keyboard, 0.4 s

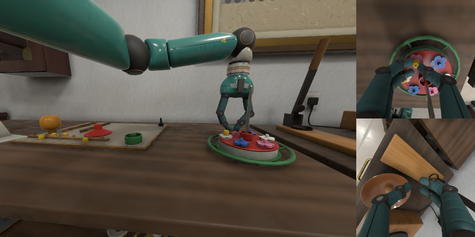R 520 -13 294, -13 92 38, -53 -39 75, 15, tips 0 -17 145, 12 16 147, -12 16 147. L 168 84 356, -2 100 -2, 99 2 -17, 6, tips 0 12 145, 12 -12 147, -12 -9 145. Base. Head 31 10. Camera 147, 0 17 99, 100 0 0

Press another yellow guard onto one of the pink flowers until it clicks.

R> x1 L> f4 x6 thumb 0 -4 -2 index 0 4 -2 middle 0 4 -1
